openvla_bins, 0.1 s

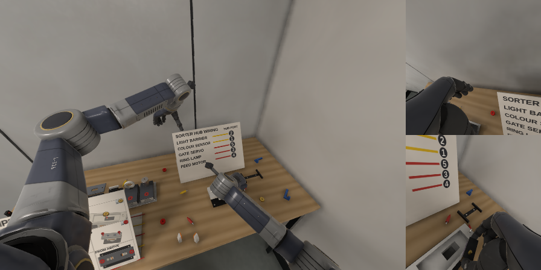R 136 248 708, -5 66 75, 78 -44 44, 22, tips 15 21 124, 15 71 125, 7 45 63, -10 42 56, -22 42 51. L -144 -47 675, 11 72 69, 83 32 -46, 96, tips 15 12 123, 21 -106 124, 4 -106 125, -13 -107 122, -28 -104 102. Base. Camera 755, 0 -79 -61

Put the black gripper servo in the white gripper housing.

125 124 132 127 144 137 18 128 128 128 128 128 128 128 128 128 128 128 128 128 128 128 128 128 128 128 128 128 255 128 128 128 128 128 128 128 128 128 128 128 128 128 128 128 128 128 128
